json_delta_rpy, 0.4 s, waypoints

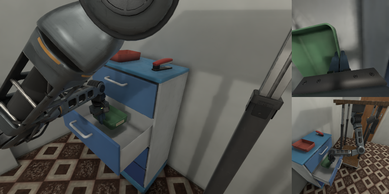R 703 -201 605, 0 -9 -100, 2 100 -9, 7. Camera 150 164 1102, 51 -73 -45, -79 -61 9

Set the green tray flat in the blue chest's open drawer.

{"arm": {"position": {"x": 1.7, "y": -20.9, "z": -68.4}, "rotation": {"roll": 0.0, "pitch": -0.1, "yaw": 0.8}, "grip": 0.00}}
